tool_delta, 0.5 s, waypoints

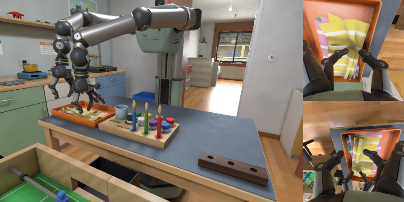R -442 212 782, -5 99 -10, 46 12 88, 48, tips 0 -34 145, 23 101 131, 0 32 147, -23 98 133. L -308 258 709, 0 100 -1, -45 -1 -89, 24, tips 0 22 145, 23 -103 129, 0 -20 147, -23 -101 131. Base. Camera 318, 1 29 96, 100 -2 0

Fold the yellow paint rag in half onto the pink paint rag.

R500500500500500500501t500500500i500502498m500499500r500504496 L499498497500500500501t500500501i500500500m500500500r500498499 B500500500
